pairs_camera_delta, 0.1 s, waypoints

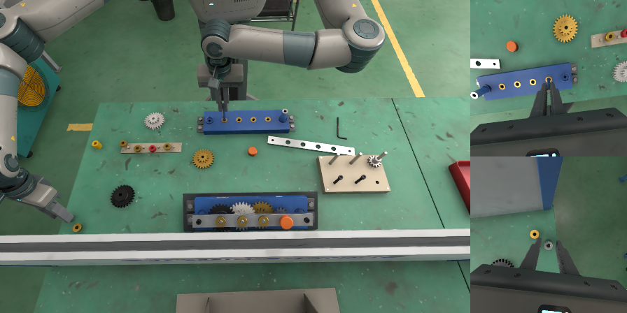R -524 178 683, -4 61 79, -97 -22 12, 37. L -41 -172 785, 1 44 90, -100 1 1, 9. Base. Camera 736, -1 -44 -90

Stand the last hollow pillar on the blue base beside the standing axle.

R: position x=+1 y=+3 z=+6 rotation rx=+0.2 ry=-0.2 rz=-0.7 grip=-37 | L: position x=+0 y=+9 z=+18 rotation rx=+0.0 ry=+0.0 rz=-0.4 grip=-9 | base forward=+0 left=+0 turn_left=+0.0
